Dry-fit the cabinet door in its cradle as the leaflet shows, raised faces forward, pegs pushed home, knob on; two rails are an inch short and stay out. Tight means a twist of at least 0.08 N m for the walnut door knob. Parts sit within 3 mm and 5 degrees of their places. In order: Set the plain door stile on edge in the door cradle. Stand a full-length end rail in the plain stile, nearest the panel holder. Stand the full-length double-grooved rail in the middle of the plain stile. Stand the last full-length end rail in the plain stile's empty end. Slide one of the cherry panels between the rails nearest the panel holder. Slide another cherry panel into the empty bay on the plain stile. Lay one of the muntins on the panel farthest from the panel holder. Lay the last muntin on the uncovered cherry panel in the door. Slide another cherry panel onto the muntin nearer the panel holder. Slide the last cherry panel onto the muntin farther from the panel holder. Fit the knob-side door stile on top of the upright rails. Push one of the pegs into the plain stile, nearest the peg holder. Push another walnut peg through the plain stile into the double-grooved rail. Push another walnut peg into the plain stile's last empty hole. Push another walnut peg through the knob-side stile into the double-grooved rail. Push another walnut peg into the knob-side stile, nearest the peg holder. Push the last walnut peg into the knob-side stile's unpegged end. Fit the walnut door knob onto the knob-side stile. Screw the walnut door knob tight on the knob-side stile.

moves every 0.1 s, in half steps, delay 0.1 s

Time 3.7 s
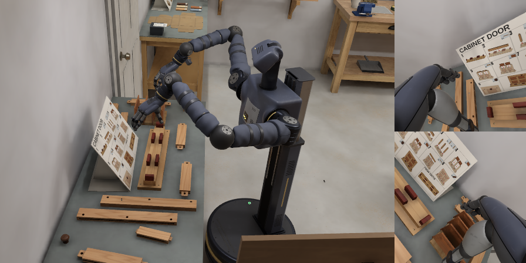C534 R472749722500600500406500466096t515488623i521606624m504606625r487607622l472604602e560693776 L458731603500600500594500534096t515512623i521394624m504394625r487393622l472396602e534713557

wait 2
Li501500500r500511501l500502501
Li502500500m501500500r500542494l502524507
Li502500500m502500500r502563467l506554496
Lr503551448l507561468
Ll504537454
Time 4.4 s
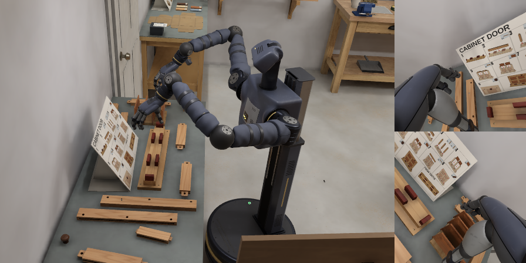C534 R472749722500600500406500466096t515488623i521606624m504606625r487607622l472604602e560693776 L458731603500600500594500534096t515512623i523395624m505394625r488449603l476437606e534713557

Ll502511463
Ll500500484
Lr500500495l501500495
Ll500500498
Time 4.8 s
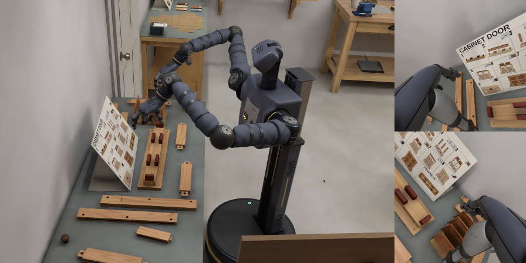C534 R472749722500600500406500466096t515488623i521606624m504606625r487607622l472604602e560693776 L458731603500600500594500534096t515512623i523394624m506394625r490460570l479461561e534713557

Ri501500500r500489501l500498501 Lr500500498
Ri502500500m501500500r500458494l502476507 Lr500499499
Ri502500500m502500500r502437467l506446496
Rm502500500r503449447l507439468
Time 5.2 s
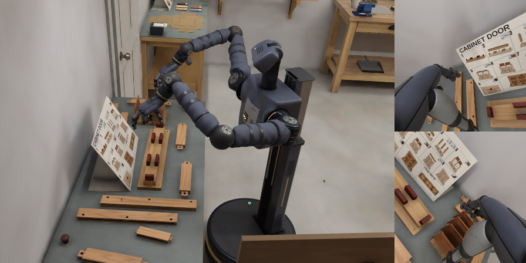C534 R472749722500600500406500466096t515488623i522605624m504606625r487577620l473589608e560693776 L458731603500600500594500534096t515512623i523394624m506394625r490460567l479461560e534713557

Rr502476456l505461455
Rl501488464
Rr500500496l500500486
Rr500500498l501500497 Lt500499500i501502501m500501500
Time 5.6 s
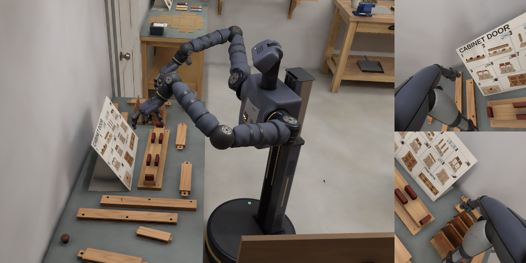C534 R472749722500600500406500466096t515488623i523606624m506606625r490539570l478538564e560693776 L458731603500600500594500534096t515512623i523394624m506394625r490459566l479461560e534713557

R487506508500506502500r500500498l501500498 L498514488500494500500t500491501i501512501m500509500
R469516522501518506500 L496534472500484500500t500488501i500514501m500512500
R448526535499528508500r500500498 L494556454500472500500t500486501i500512500m500512500
R433532545499534510500l500501499 L492570440500466500500t500489500i500503499m500512500
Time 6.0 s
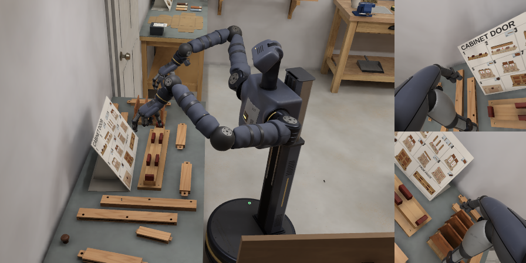C534 R467751725497600500403497475096t515488623i523606624m506606625r490539568l479538561e557692775 L458736599500600500591500542082t515502624i524407626m506404625r490459566l479461560e534717554

R426534550500540512500r500501499 L492578435500462500500t500492500i500504500m500505500
R424534554500542514500r500501499l500501499 L492580435500460500500t500497500i500504500m500505500
R425532558498544516500 L491580433500460500500t500496500i500505500r500500499e504534487
R425526562496548519500 L491580433500460500500t500489500i500507500m500506499r500500497l500500498e505532489
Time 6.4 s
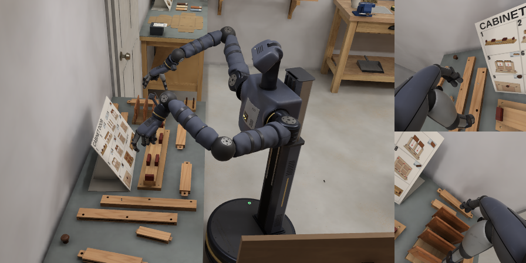C534 R451759736489599501401489505096t515488623i523606624m506606625r490540567l479539560e547698776 L456754585500600500575500566066t515493624i524413625m506412625r490459566l479461560e536725550

R428522566495550521500 L493580432498460500500t500496500i500502500m500502500r500500499l501500500
R428518568493550523500 L493582432498460500500t500503500i500499500m501500500r500500501
R432514569491550523500 L491580433500460500500i500497500l500500501
R438514568489550524500 L492582435500460500500m500499500
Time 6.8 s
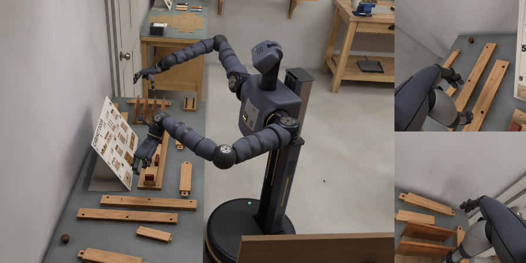C534 R434763751475597502412476541096t515488623i523606624m506606625r490540567l479539560e538714778 L455772570500600500551500586060t515490625i524415625m506415625r490460566l479461560e537734549

R444512570489550524500e466632498 L492580435500460500500
R450510571485550522500e466636484 L492580435500460500500
R456510568482550520500e460614471 L494576436498462500500
R462516565482550516500 L495570442498466500500
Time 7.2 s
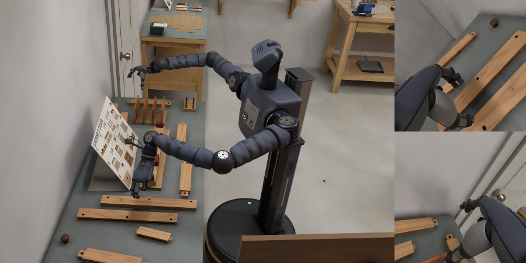C534 R421766766460592504438470573096t515488623i523606624m506606625r490540567l479539560e530741775 L453790555500600501523499597063t515492624i524414625m506414625r490460566l478461560e535742553

R471520556481546510500 L494554452500472500500
R481524545482538504500 L496540468500480500500
R490524534486528500500 L500522482498488502500
R493520523490522499500 L501508492
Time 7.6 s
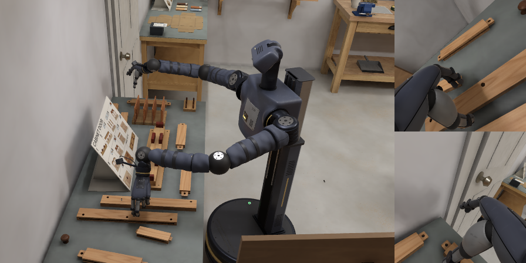C534 R415771777457590504465479591096t515488623i523606624m506606625r490540567l479539560e523752767 L452801546501600500504500600063t515493624i524414625m506414625r490460566l478461560e533745558

R498512512494514499500
R499504504
hold
hold
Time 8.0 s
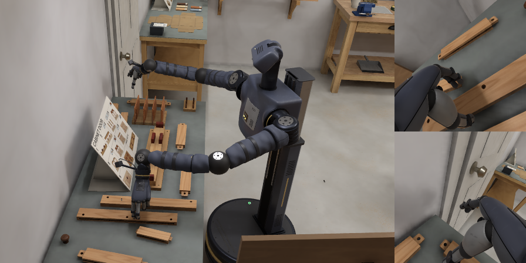C534 R415773780458591504473483595096t515488623i523606624m506606625r490540567l479539560e520753765 L452801546500600500503500600064t515493624i524414625m506414625r490460566l478461560e533745558

hold
hold
L498524500
L498548500502500498500
L500552500
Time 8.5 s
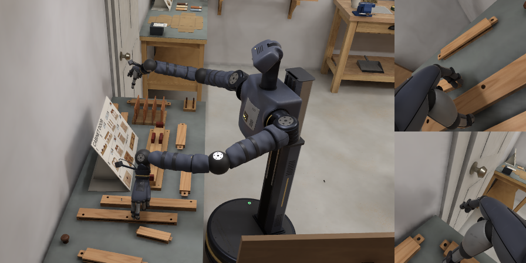C534 R415773780458590504473483595096t515488623i523606624m506606625r490540567l479539560e520753765 L452805546500600500503500600064t515493624i524414625m506414625r490460566l478461560e532748561

L500538500
R502498500 L500520500
hold
hold
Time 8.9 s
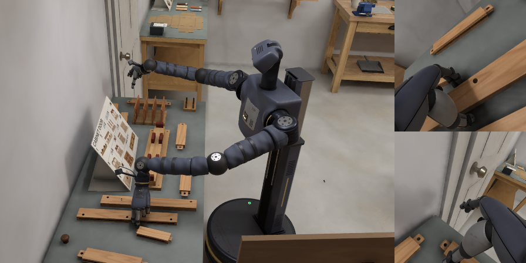C534 R415773780458591504473483595096t515488623i523606624m506606625r490540567l479539560e520753765 L452812546501600501503499600064t515493624i524414625m506414625r490460566l478461560e532750563

hold
Lt500496500i500504500m500504500
Lt500495500i500505500m500505500
Lt500495500i500505500m500505500
Lt500496500i500505500m500505500
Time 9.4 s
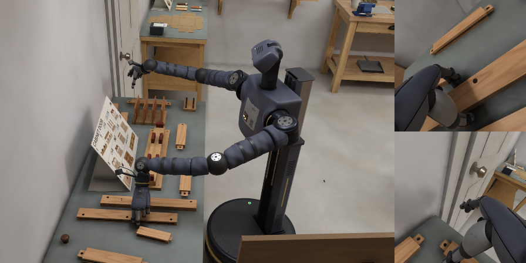C534 R415773780458591504473483595096t515488623i523606624m506606625r490540567l479539560e520753765 L452812546501600500503499600056t515489624i524418625m506418625r490460566l478461560e532750563

Lt500496500i500505500m500505500
Lt500496500i500505500m500505500
Lt500496500i500505500m500505500
Lt500499500i500501500m500501500
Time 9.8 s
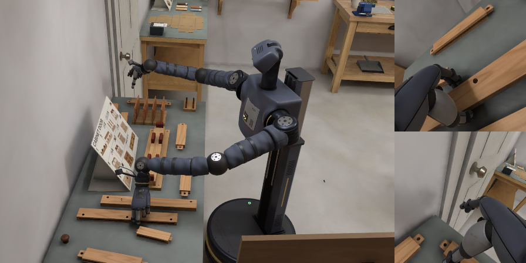C534 R415773780458591504473483595096t515488623i523606624m506606625r490540567l479539560e520753765 L452811545501600500503500600047t515486625i524424626m506423625r490460566l478461560e532750563

Lt501483497i499508499m500507498r500500498l500500499
Lt503466491i498516497m500515495r500500497l501500497
Lt504456484i498522494m499521492
Lr500500497l501499497
Lt504456483i498524493m499523492r500500497l501500497
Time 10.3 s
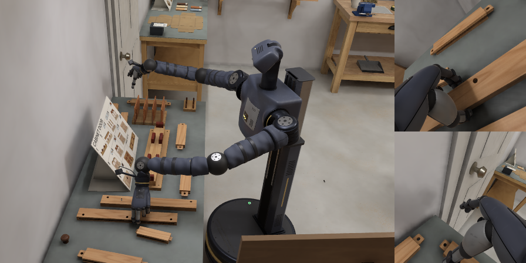C534 R415773780458591504473483595096t515488623i523606624m506606625r490540567l479539560e520753765 L452812546501600500503500600043t515482624i523425625m506425625r490460563l479461557e532750563

Li498524494l500500498
Lr500500497l500500498
R502496498498500500500t500504501i500493501m500496500 L502496500
R512484482494496497500t500512501i500485501m500488500 L502478500500500502500r499500497l500499498
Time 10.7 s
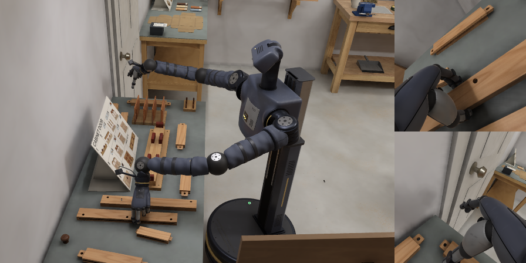C534 R415773780458591503473484595096t515489623i523604625m506606625r490540567l479539560e521753766 L452811546501600500503500600042t515482624i524425625m506425625r491460559l479460554e532750562

R524468463489492495500i501486501m500488500 L504454501499502504500e506476469
R534454449487490494500t500513500i501489500m500488500 L516442502495506511500
R539448443485488490500t500512500i500489500m500488500 L529440506494512517500r500499499l500499498
R538448437482484488500t500513500i500489500m500488500 L539440507493516525500
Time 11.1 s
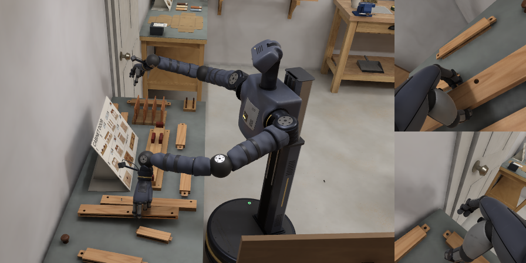C534 R421764769463592492465494594069t515505624i524586626m506590625r490540567l479539560e522749768 L455801546493600497508504600042t515482624i524425625m505425625r490460558l478459552e538746551

R538450433478480489500t500513500i500489500m500488500 L546436510492518529500
R536456435479474491500t500510500i500495500m500493500 L550434514488522534500r500499499
R530462438479468493500t500503500i500496500m500495500 L551430520484526536500
R522474447481470494500t500502500m500496500 L549434524482528535500e563482442
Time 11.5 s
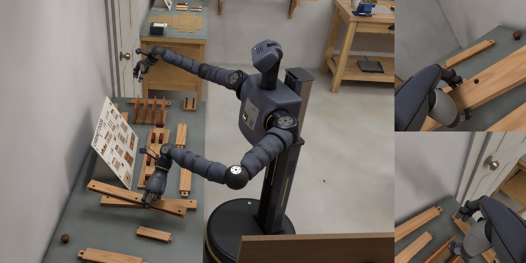C534 R429755754473592472448511585046t515517624i524577626m506578625r490540567l479539560e523747769 L465787549468594490522517596042t515482624i524425625m505425625r490458556l478459551e553744534

R513484462485476496500t500506499i500494499m500495499r500500499l500500499e502494504 L539444525480528531500t505456483r500498499l500499500e551482457
R512490464488476498500t500502500i500499500m500498500 L525458525481524525500e531490476
R513490458488472498500i500501500 L515470524482520518500e520496485
R519490443488466500500 L507476525482518514500e509496493
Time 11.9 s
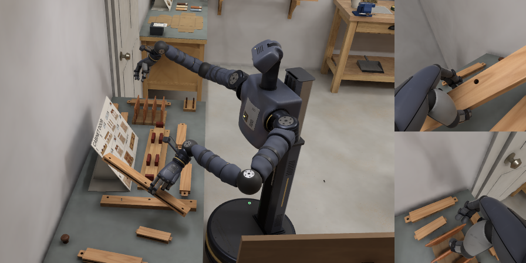C534 R433751744482589458433520572040t515520624i524574625m506575625r490540566l478539559e524747770 L470777554449585485534536587042t514482624i524425625m505425625r490457556l478458551e561742527

R527490424486458500500t500499500 L504480528481518512500e502494498
R531492409490456501500t500499500 L503484536475522509500
R532494405494458503500 L500486546469526508500
R536494405498462502500 L495490559466530504500
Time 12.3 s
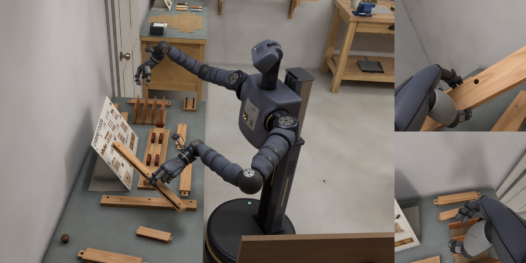C534 R440750725496586449414523546042t515519624i524575625m506575625r490540566l478539559e522750768 L470773562440577478544555571042t514482624i524425625m506425625r490457556l478458551e560741527

R540492404500468502500 L494494567462532501500e472492520
R545490406504476501500 L497494573461532497500e469486522
R547488407508484501500 L499494575465532496500e471486522
R549484407512488502500e465482478 L505496570473528495500e474486519
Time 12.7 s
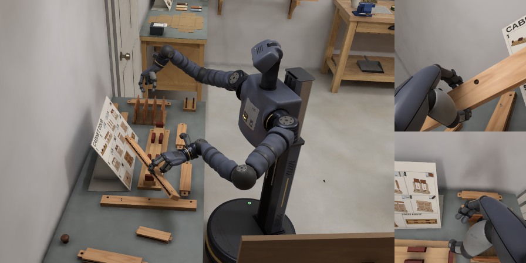C534 R450748705505588452407521529042t515519624i524575625m506575625r490540566l478539559e517752763 L469772578435571472559570540042t514482624i524425625m506425625r490457556l478458551e554738532

R553482407514490502500e461468477 L510494559479522495500e476488517
R553482409514492500500e452464470 L510494551485518496500e484488516
R553484409516494498500e444460459 L510494549488518498500t507456483m500522493e484490516
R551486411518494498500e441454449 L513492557488520500500e480490521
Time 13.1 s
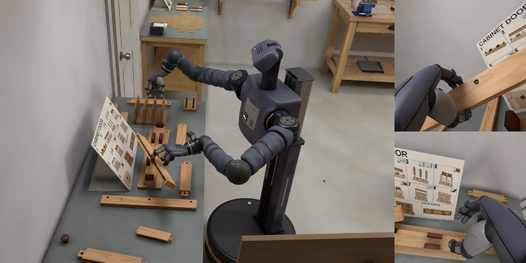C534 R462744685506593464405517526042t515518624i524575625m506575625r490540566l478539559e507744756 L470771590434569472566572520042t514482624i524425625m506425625r490457556l478458551e549736535

R548488415518494496500e442448441 L517492572488522502500e475494525
R542492430517496494500e450452442 L519490584491522505500e468500534
R532494448513496494500e464456454 L520488592495522507500e465506543
R525500459513494492500e475454465 L520490598497522510500e462506547
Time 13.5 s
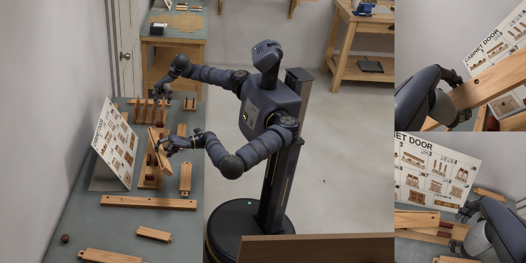C534 R471743669510597476405516525042t515518624i524575625m506575625r490540566l478539559e496733744 L474769608427565479566575504042t514482624i524425625m507425625r490457556l478458551e542735542

R522504463515494490500e480452466 L519490598500520514500e461512555
R511512474515488488500e487462477 L512494597504518516500e461518561
R499522490512482486500e499476496 L506498598506516519500e463528571
R483534512510480483500e510486519 L503502600507514523500t507455482e471552572
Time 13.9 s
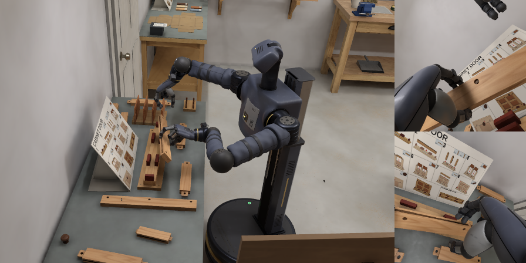C534 R474746664520597489404522519042t515518624i524575625m506575625r490540566l478539559e493725739 L476767630418556490556582496042t514482624i524425625m507425625r490457556l478458551e533739556

R470542534508476481500e521490538 L499502601509512525500e486584568
R469540538504476483500e523490539 L498504593511510523500e494582567
R476530531503482490500e518496528 L498504581509508521500e496562565
R486516518501490494500 L498502565508506519500e501552554
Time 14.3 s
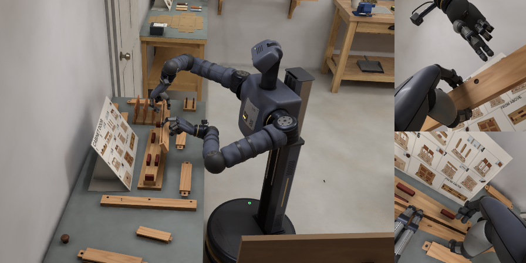C534 R468754672533594498406533504042t515518624i524575625m506575625r490540566l478539559e497723746 L475768651409541499541591497042t515482624i524425625m507425625r490457556l478458551e531755571

R495506507 L498502547508504515500e509548537
L499500526e509534521
L501500510502502504500
hold
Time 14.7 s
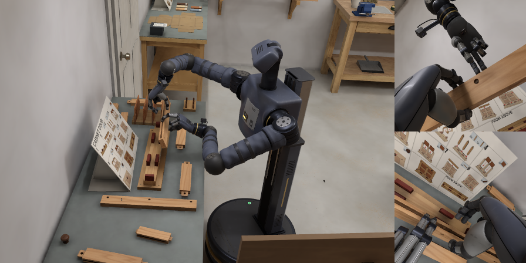C534 R468755673534594498406535503042t515518624i524575625m506575625r490540566l478539559e498724747 L474768658406534502534594500042t515482624i524425625m507425625r490457556l478458551e532762577

hold
R502502498
R505514489498496500500
R510526483496492501500 L500498500500500500500
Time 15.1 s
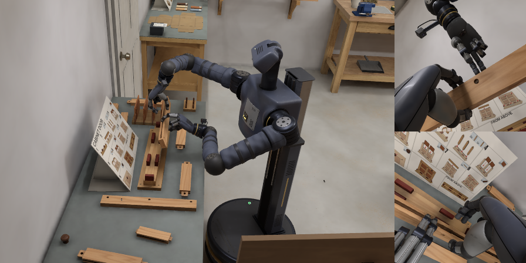C534 R468756672534594498406534502042t515518624i524575625m506575625r490540566l478539559e498724747 L474768658406534502534594500042t515482624i524425625m507425625r490457556l478458551e532762577

R512534484 Lt508455482
R513534490498498500500
R512528497 L502498500
R508518499
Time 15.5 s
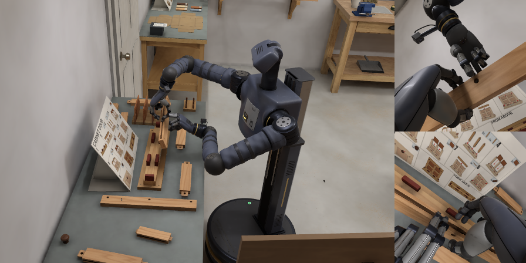C534 R470763669534594498406534498042t515518624i524575625m506575625r490540566l478539559e498727747 L474768658406534502534594499042t517483624i524425625m507426625r490457556l478458551e532762577

R504510499
R502502500
hold
Lt505455482m499521493
hold
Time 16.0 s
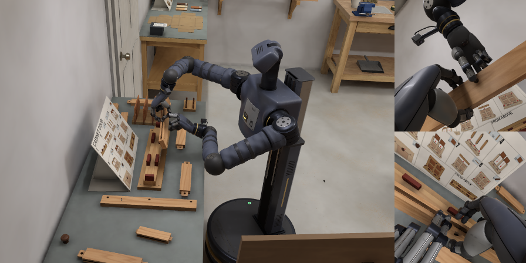C534 R471765669534594498406534499042t515518624i524575625m506575625r490540566l478539559e498728748 L474768658406534502534594499042t517483624i524425625m507426625r490457556l478458551e532762577

hold
Rt500505500i500495500m500495500
hold
Ri500495500m500495500
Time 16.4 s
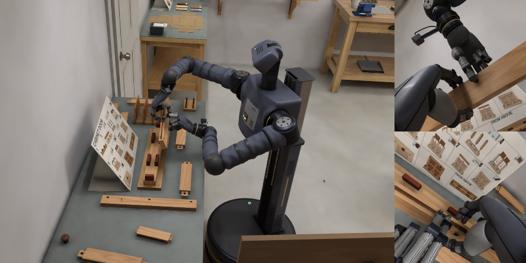C534 R471764669534594498406534499035t515522624i524572625m506571625r490540566l478539559e498728748 L474768658406534502534594499042t517483624i524425625m507426625r490457556l478458551e532762577

Rt500504500i500495500m500495500
Rt500504500i500495500m500495500
Ri500495500m500495500 Lt504455483
Rt500504500i500495500m500495500
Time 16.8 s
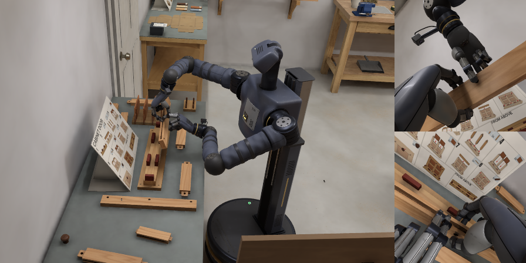C534 R471764669534594498406534499025t515526624i524566626m506565625r490540566l478539559e498728748 L474768658406534502534594499042t517483625i524425625m507426625r490457556l478458551e532762577

Rt500504500i500495500m500495500
Rt500504500i500494500m500494500
Rt500504500i500499500m500499500
Rt500504499i499497499m500498499
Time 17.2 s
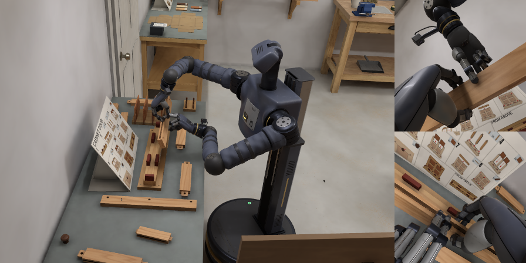C534 R471764669534594498406534499019t515529625i524562626m506562626r490540566l478539559e498728748 L474768658406534502534594499042t515483624i524426625m507425625r490457556l478458551e532762577

Rt501512497i499494498m500495497r500501498l501500498
Rt501518494i498489496m500490495r500500497
Rt502519493m500490495r500500497l501500497
Ri498488496m499489496r500500497
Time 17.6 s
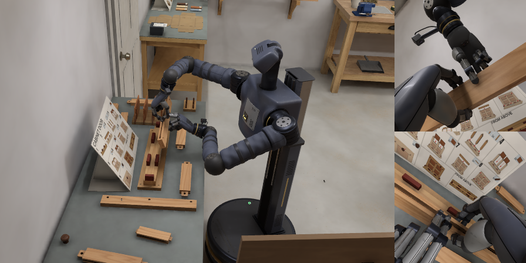C534 R471765669534594498406534499015t515531624i524561625m507561625r490540563l479539557e498728748 L474768658406534502534594499042t515483624i524426625m507425625r490457556l478458551e532762577

Rr500500497l501500498
Rt501518494r500500497l500500498
Rr500500497l500500498
hold
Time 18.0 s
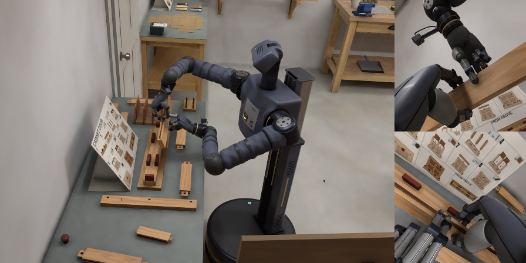C534 R471765669534594498406534499015t515531624i524561625m506560625r490540560l479539554e498728748 L474768658406534502534594499042t515483624i524425625m507425625r490457556l478458551e532762577

Rr500501497l500501498
hold
R502498500
Rt501519494r500501499l500501499
hold
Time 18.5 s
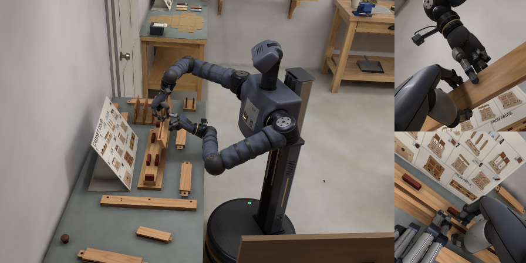C534 R471765669534594498406534499015t515531624i524561625m506560625r490541557l478540552e498728748 L474768658406534502534594499042t515483624i524425625m507425625r490457556l478458551e532762577

hold
Rr499501499l500501499 L500500498t503476495i498512498m499511497
Lt499500500i500501500m500501500
Lt500501500i500499500m500499500
Lt500502500i500497500m500497500
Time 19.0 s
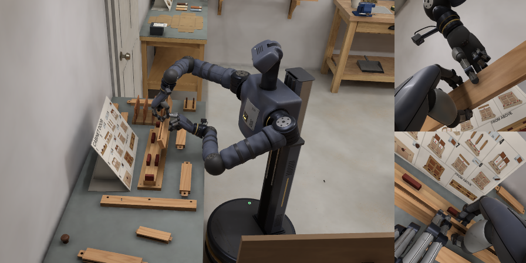C534 R471765669534594498406534499015t515531624i524561625m506560625r490542556l478542551e498728748 L474768658406534502534594499045t515485625i524425626m507424626r490457556l478458551e532762577

Lt500502500i500496500m500496500
Lt500507500i500492500m500493500r500501502l500501501
Lt500511499i500488499m500488499r500504504l501502505
Lt500508500i500493500m500492500r500501505l500501503
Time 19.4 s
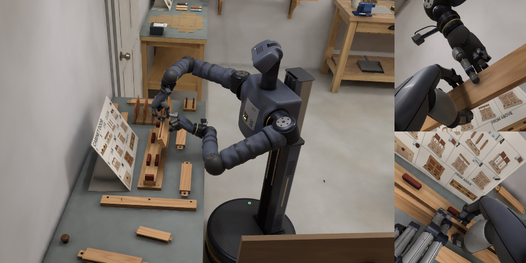C534 R471765669534594498406534499015t515531624i524561625m506561626r490542556l478542551e498728748 L474768658406534502534594500057t515490625i524418626m507418626r490457557l478458551e532762577

Lt500503500m500497500r500501503l501502506
Lr500499504
Lt500498500
Lt500499500r500500503l500500502
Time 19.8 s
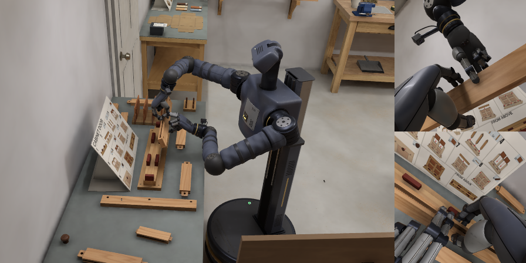C534 R471765669534594498406534499015t515531624i524561625m506561626r490542556l478542551e498728748 L474768658406534502534594500067t515495625i524413626m507413626r490459562l479461558e532762577

L514496500
L536486499r500500502
L545480490500500498500r500501502e514518484
L535478475499500494500e518518469
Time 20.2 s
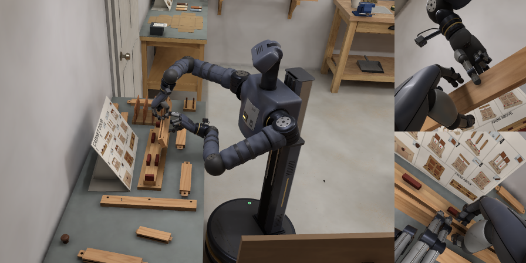C534 R471765669534594497406534499015t515531624i524561625m506561626r490542556l478542551e498728748 L479766658406535503535594500066t515494625i524413626m507413626r490459565l478461559e533764575

R497504488501500506500 L520474453498502488500
R489520473502500514500 L510468432498502482500
R480534456503502524500 L505464415499502478500e521462411
R474546441504504530500 L504464405499502476500e530452401
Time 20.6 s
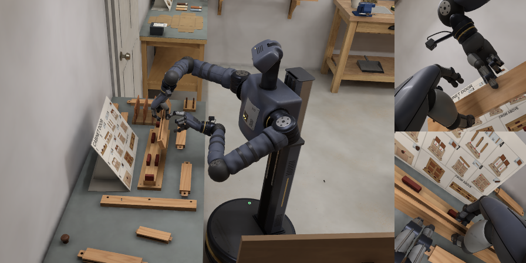C534 R469768666527596498404527499015t515531624i524561625m506561626r490542556l478542551e496729744 L483760646411545503545589498066t515494625i524413626m507413626r490460566l478461559e537760560

R474548437504504534500 L508464400499502476500e542448398
R474548441502504532500 L509466398497502478500e554446398
R480544454501502526500 L512470400497502478500e564444403
R489540475502502516500 L513474400497502480500e579442405
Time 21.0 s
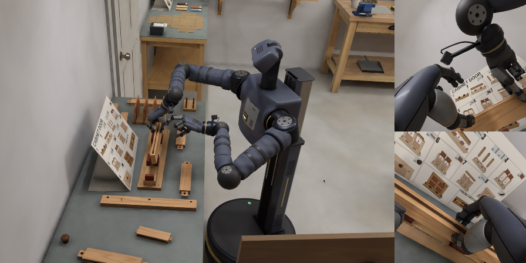C534 R462779653504600500400505502015t515531624i524561625m506561626r490542556l478542551e490735732 L485753624420560504560580496066t515494625i524413626m507413626r490460566l478461559e549749538

R495528491 L515478399497500480500e590446412
R500512498 L517482399499498480500e599452423
L521484399500498482500e610450430
L525488398500498482500
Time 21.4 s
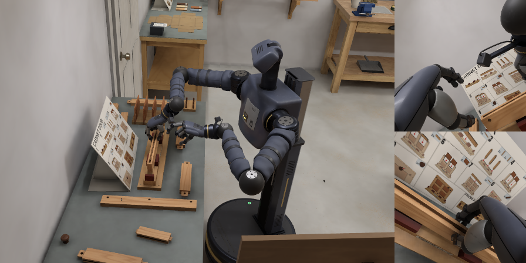C534 R461784650500600501400500503015t515531624i524561625m506561626r490542556l478542551e490736731 L489750602430571503571570495066t515494625i524413626m507413626r490460566l478461559e571737521

L526492406500498482500
R500496500 L524494422500498484500
L519498441500498488500
L515498456501498492500
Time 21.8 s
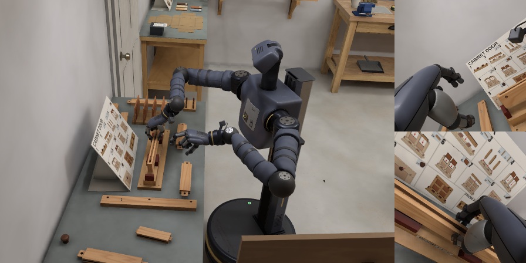C534 R461784650500600501400500503015t515531624i524561625m506561626r490542556l478542551e490737731 L495748583439579502579561497066t515494625i524413626m507413626r490460566l478461559e592731514

L510500470501498494500
hold
hold
hold
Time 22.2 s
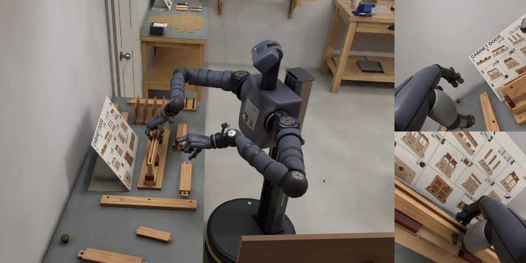C534 R461784650500600501400500503015t515531624i524561625m506561626r490542556l478542551e490737731 L497748578442582503582558498066t515494625i524413626m507413626r490460566l478461559e597730513

R500500500499498506500 L500498500
R500502498499498510500
R500502500501498508500
R500500500501500506500
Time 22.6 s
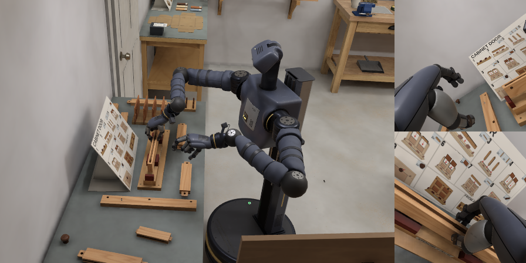C534 R461785650495600500400495502015t515531624i524561625m506561626r490542556l478542551e490737731 L497748578442582502582558498066t515494625i524413626m507413626r490460566l478461559e597730513

R500500500501500504500
hold
hold
hold
